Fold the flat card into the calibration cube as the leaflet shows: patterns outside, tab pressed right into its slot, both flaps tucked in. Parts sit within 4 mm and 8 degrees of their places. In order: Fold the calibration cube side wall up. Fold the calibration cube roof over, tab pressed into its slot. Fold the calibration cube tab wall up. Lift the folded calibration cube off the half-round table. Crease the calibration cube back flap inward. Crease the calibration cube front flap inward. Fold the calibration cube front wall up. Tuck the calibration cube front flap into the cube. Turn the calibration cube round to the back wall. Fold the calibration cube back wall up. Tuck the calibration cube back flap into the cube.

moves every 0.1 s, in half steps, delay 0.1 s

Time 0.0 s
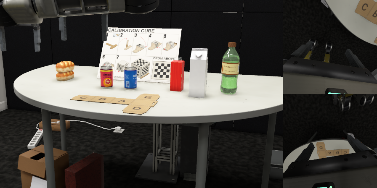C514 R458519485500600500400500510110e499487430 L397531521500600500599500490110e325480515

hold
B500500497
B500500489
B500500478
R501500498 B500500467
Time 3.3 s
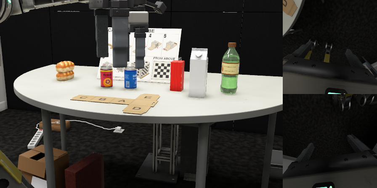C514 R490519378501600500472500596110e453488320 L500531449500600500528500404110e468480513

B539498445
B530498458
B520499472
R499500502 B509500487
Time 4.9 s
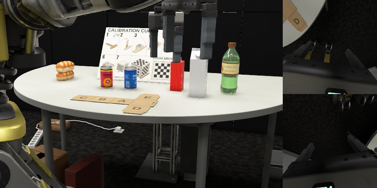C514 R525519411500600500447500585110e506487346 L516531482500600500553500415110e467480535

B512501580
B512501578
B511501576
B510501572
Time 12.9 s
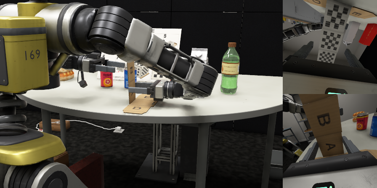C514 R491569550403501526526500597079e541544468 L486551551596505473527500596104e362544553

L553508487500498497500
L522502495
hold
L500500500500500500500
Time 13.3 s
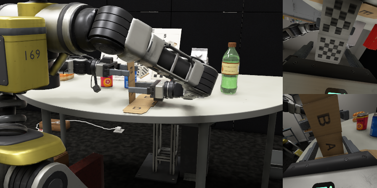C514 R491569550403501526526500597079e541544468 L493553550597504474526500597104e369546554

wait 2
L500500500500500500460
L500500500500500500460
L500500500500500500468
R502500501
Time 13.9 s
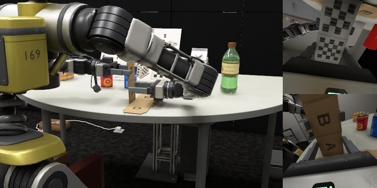C514 R491569550403501526526500597079e541544468 L493553550597504474526500597082e368546554

L503502497500500503500
L507506498502500507500
R502500501500500503521 L506506500501502508500
hold
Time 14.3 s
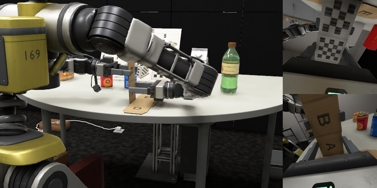C514 R492569550403501526526500597079e541544468 L494553550596507474526500597082e369543555

R497500500500500500500
hold
R515498497498500496500 L504506498501500508500
R542498491496500492500 L508506496505500522500
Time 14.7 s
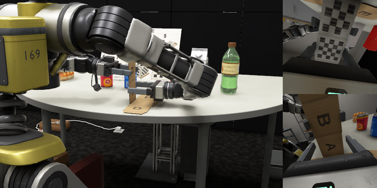C514 R491569550403500526526500597100e541544468 L494553549596508474526500597082e370541557

R563496485496500486500 L511510496507500532500
R568492481496500483500 L512512495509500539500
R569488482495500481500 L511512496509500542500
R574486481494500479460e526456488 L511514496510500545500e568352515
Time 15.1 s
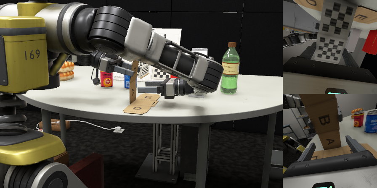C514 R504567547404511526526500597100e546538464 L497554548591532475526500596082e378514566

R583476478493500474460 L513518497513500550500e588352495
R593466476492500470460 L513520497513500556500
R599462476491500467487 L511524499515500563500
R595462477491498467500 L508526499517498567500
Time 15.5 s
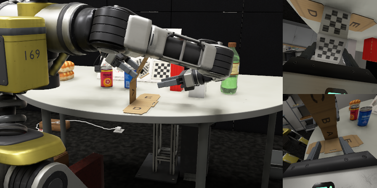C514 R523562542409532525526500597060e552526461 L499556548573565480527500596082e399484561

R578466482492498472500 L508530499517498567500
R553474487494500479500 L508530499516500565500
R522482495 L506532500516500565500
R499488502500500497500 L503532497515500563500e603534455
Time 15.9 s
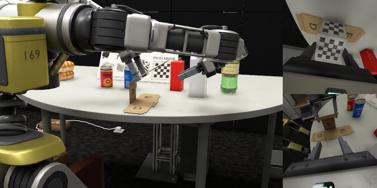C514 R538555538416550523526500597056e553519460 L501561548533594491526500597082e423475547

R478496508 L502526494513500550500e576550472
R464506512 L501520496507502535500e551546483
R458524512 L501514496501502517500e528528492
R463540510 Le508512499
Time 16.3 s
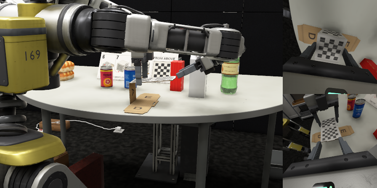C514 R532555539416550523526500597056e553519460 L501564548500600501525500597082e435483542

R474554507
R483558504
R476558506
R471556507500500500500
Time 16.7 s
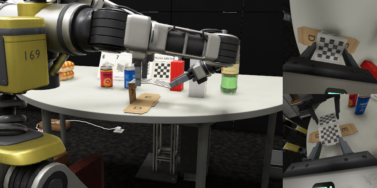C514 R528566541416550522526500597056e552525461 L501564548499600501526500597082e435483542

R464548509e492518509
R460540511e494512510
R461528512
R467520509
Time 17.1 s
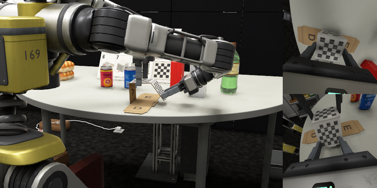C514 R521575542416550522526500597056e551527463 L501564548499600501526499597082e435483542

R474510507
R479506506
R486504504
R493502502
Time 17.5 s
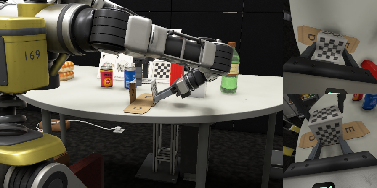C514 R514578544416550522526500597056e550529464 L501564548499600501526499597082e435483542

hold
R499500502
hold
hold
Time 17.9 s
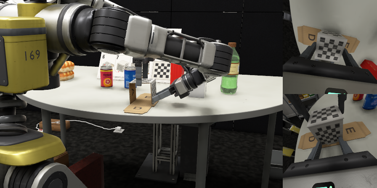C514 R514578544416550522526500597056e550529464 L501564548499600501526499597082e435483542

hold
L502508494498500499500
R499502502 Le499510507
L502508494499500502500
L502510494499500504500e506520505
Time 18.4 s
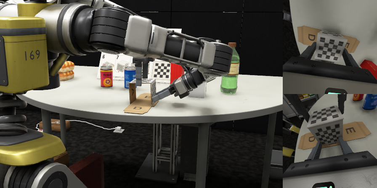C514 R514578544416550522526500597056e550529464 L501564548498600501526499597082e435483543

R500500500 L504510493500502506500e509522502
L502512494500502506500e510522501
L502514494499500504500e507520501
L501516496499500504500e508518499
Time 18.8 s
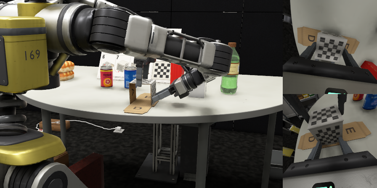C514 R514578544416550522526500597056e550529464 L501565548493600503526499597082e437488542

L500516494499502504500e506520502
Le503520505
hold
Le502518504
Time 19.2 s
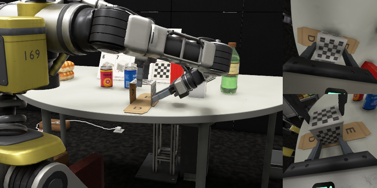C514 R514578544416550522526500597056e550529464 L501565548492600503526499597082e437489543

L500512494499500502500
L500508494497500497500
L495506496496500492500
L493502496495502488500
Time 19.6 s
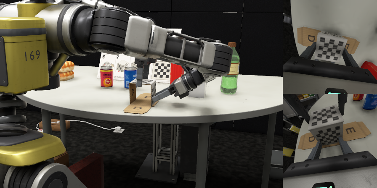C514 R513578544416550522526500597056e550529464 L501565548492600503525499597082e435489545

L495504496495502491500
hold
hold
hold
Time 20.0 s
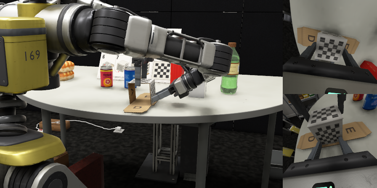C514 R513578544416550522526500597056e550529464 L500565549497600501526499597082e433488547

hold
L505508494499500504500
L508510494499500510526
L506508492501502508500
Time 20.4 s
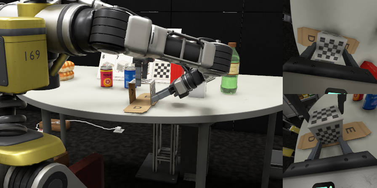C514 R513578544416550522526500597056e550529464 L500565548494600502525499597085e434489546

hold
hold
R503498500499500502480 L501496498497504497500
R519486495492504509500 L507476501495528491500
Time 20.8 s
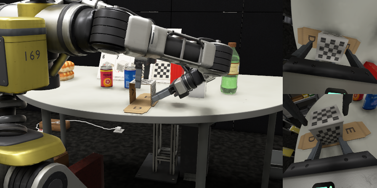C514 R514578544416550522526500597038e550529464 L501565548492600502527500596108e436490544

R535470493485510521500 L512458502494558485500
R546458492466520537500 L507466504495580488500
R546454494449528551500 L503488503497594497500
R534458500438534555500 L502502504499600502500
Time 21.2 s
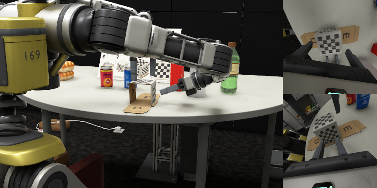C514 R523569543409532525535530589036e550530464 L502559548500600500573500568108e432489548

R520466504433536556500 L502502504500602500500
R513472506433536556500e505506478 L500500506500602500500
R514476509433536556500e510500469 L502500507500598500500
R515476507433536556500 L502502504500578500500
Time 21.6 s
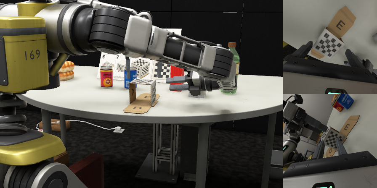C514 R526563544409509540530581550036e551531460 L503559550500600500600500499108e432493549

R515478507435534553500 L500502503500554500500
R513482506447528542500 L500500503500528500500
R509490505463520529500
R505496504482510516500 L500500500
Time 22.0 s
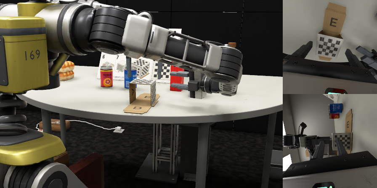C514 R529559545418500557507599510036e553530451 L503559550500600500597500474108e432494549

R502498501
hold
R500500500500500500500
R500500500
hold
L500504500
L497522500
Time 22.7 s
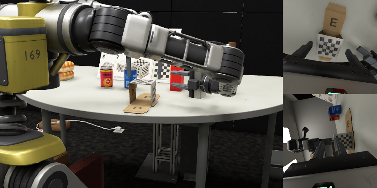C514 R529559546418500558505600507036e553530451 L503559550500600500597500475108e432494549

L496542502
L496542505
L497530503
L499516502
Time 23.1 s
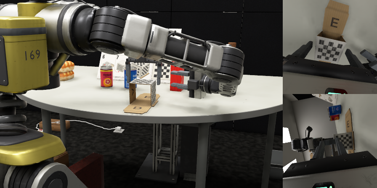C514 R529559546418500558505600507036e553530451 L502567551500600500597500475108e432498550

hold
hold
L500500500500500500460
L500500500500502500460
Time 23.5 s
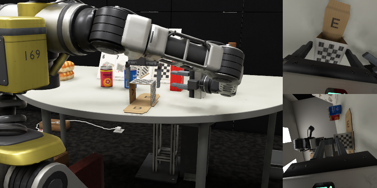C514 R529559546418500558505600507036e553530451 L502568551500600500597500475106e432498550

L500500500500502500470e503492497
L500500500500500500500
L500496500
L500480500
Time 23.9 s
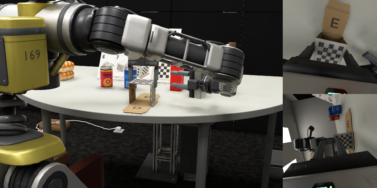C514 R529559546418500558505600507036e553530451 L502568551500600500597500474086e432497550

R499500502 L496462499500502500500
R489500507 L478446489500508500500
R477500515497500500500 L457438482500518500500
R461498525495500503500 L441440477500524500500
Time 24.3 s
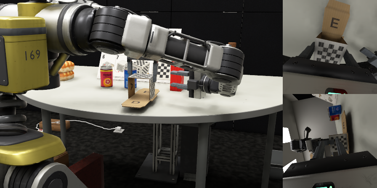C514 R528559546418500558505600507036e553531451 L500561550500600500596500472086e429493551

R452498533493500505500 L432448472499528502500
R448498534493500505500 L429452469499530502500
R448498534495500503500 L431454471499528502500
R448498534496500502500 L444464477499522502500
